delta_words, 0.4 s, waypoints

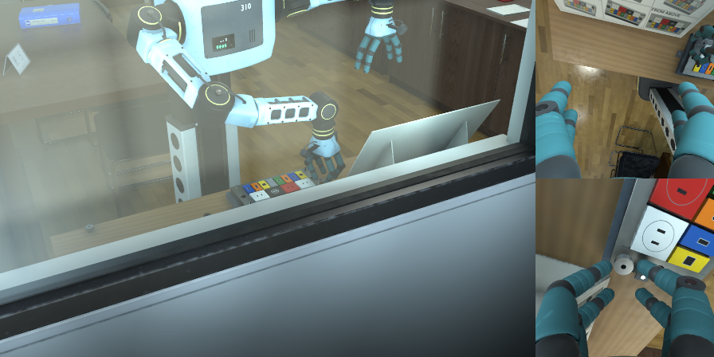R 139 900 1543, 6 100 6, -72 0 70, 26, tips 18 -21 131, 19 21 131, -19 20 131, -19 -21 131. L 303 628 1722, 0 100 0, -81 0 -59, 112, tips 19 66 131, 19 -66 131, -19 -66 131, -19 66 131. Base. Camera 966, -1 51 86, 100 3 0

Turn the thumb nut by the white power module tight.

R left 17 up 1 away 4 ccw 58 close 1t500500500i500500500m500500500r500499500 L right 0 tipaway 0 B500500500
